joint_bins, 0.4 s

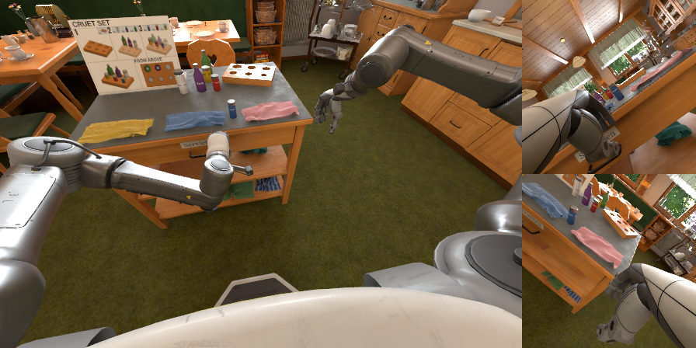R joints 58 80 -45 106 -103 72 -146, 588 -313 888, -11 -1 -99, 99 13 -11, 55, tips 13 15 134, 25 87 135, 7 87 135, -11 87 132. L joints 71 39 -99 122 -7 -97 114, 620 39 798, 58 1 -81, -81 -1 -58, 30, tips 15 -28 135, 25 -74 136, 6 -74 135, -11 -75 131. Torso joints 562. Base. Camera 129 -14 1253, 61 -10 -79, -17 -99 0

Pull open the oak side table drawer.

128 128 128 128 128 128 128 137 128 128 128 128 128 128 128 128 128 128 128 128 117 134 107 109 81 129 148 75 128 128 128 128 128 128 128 128 128 128 128 128 128 128 128 128
